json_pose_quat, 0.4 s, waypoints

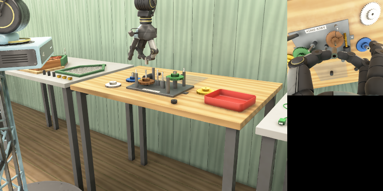R 615 231 148, -2 4 -100, -43 90 4, 12, tips 0 -21 157, 30 102 173, 0 14 159, -30 98 175. Base. Camera 354 -1092 387, 17 94 -30, 98 -19 -3
{"arm": {"position": [0.615, 0.231, 0.148], "rotation": [0.003, 0.223, -0.975, -0.019], "gripper": 0.012, "thumb": [0.000, -0.021, 0.157], "index": [0.030, 0.102, 0.173], "middle": [0.000, 0.014, 0.159], "ring": [-0.030, 0.098, 0.175]}, "base": [0.000, 0.000, 0.000]}

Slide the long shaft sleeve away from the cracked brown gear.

{"arm": {"position": [0.656, 0.186, 0.170], "rotation": [0.001, -0.019, -1.000, -0.018], "gripper": 0.000, "thumb": [0.000, -0.017, 0.156], "index": [0.030, 0.096, 0.176], "middle": [0.000, 0.009, 0.156], "ring": [-0.030, 0.094, 0.176]}}
